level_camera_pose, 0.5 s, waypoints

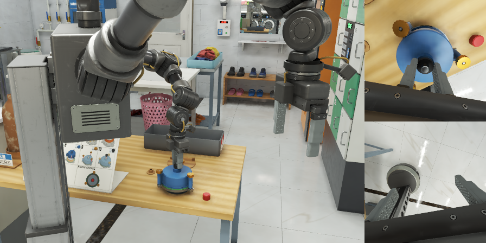R 223 259 649, 0 100 0, 26 0 -96, 110. L -15 651 1332, 0 100 0, 52 0 -85, 30. Base. Camera 765, 0 33 94, 100 -1 0
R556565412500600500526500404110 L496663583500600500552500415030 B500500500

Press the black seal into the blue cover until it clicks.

L496665583500600500552500415000
